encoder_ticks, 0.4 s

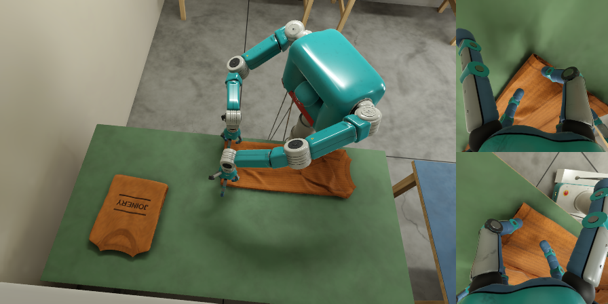R joints 62 18 -64 76 -117 89 105, 466 -50 47, -1 0 -100, -77 64 1, 43, tips 0 -29 123, 96 0 108, 0 28 123, -91 0 113. L joints 86 20 -107 47 -68 62 -1, 578 137 50, 1 0 -100, 77 -64 0, 44, tips 0 28 123, 94 0 111, 0 -29 123, -93 0 112. Torso joints 489. Base. Camera 844 613 1353, -22 -41 -88, -91 42 3
2758,2257,1316,2914,722,3059,3240,43,0,-29,123,96,0,108,0,28,123,-91,0,113,3023,2281,830,2585,1269,2756,2035,44,0,28,123,94,0,111,0,-29,123,-93,0,112,489,0,0,2048

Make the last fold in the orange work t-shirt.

2742,2245,1302,2881,707,3028,3224,44,0,-29,123,97,0,108,0,28,123,-95,0,109,2991,2253,829,2536,1264,2743,2014,44,0,29,123,97,0,108,0,-28,123,-96,0,108,489,0,0,2048
